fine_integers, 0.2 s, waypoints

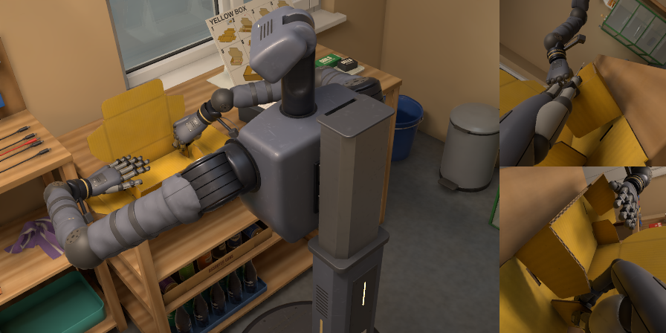R 598 0 43, 57 1 -82, -2 100 0, 0, tips 15 39 124, 23 50 126, 7 50 125, -10 43 56, -22 42 51. L 553 236 24, 26 -53 -81, 15 85 -51, 28, tips 55 -105 72, 27 -143 97, 5 -153 102, -18 -145 98, -40 -123 85. Base. Camera -693 670 1064, 64 -46 -62, -62 -78 -6
59830,-34,4334,-224,25331,123,0,1477,3889,12362,2329,5047,12570,697,5030,12456,-988,4346,5560,-2193,4223,5053,55313,23624,2412,1121,27324,-7923,2785,5463,-10541,7237,2687,-14306,9671,452,-15345,10195,-1799,-14467,9775,-3974,-12278,8550,0,0,0

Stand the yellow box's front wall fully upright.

59995,-248,3503,-200,25480,10,0,2544,7594,10257,1769,2920,11464,417,3466,11595,-1005,4324,5591,-2151,4175,5087,56007,23680,642,390,28827,-8261,3004,5636,-10313,7551,2683,-14308,9667,466,-15348,10174,-1807,-14477,9763,-3978,-12275,8554,2,0,0
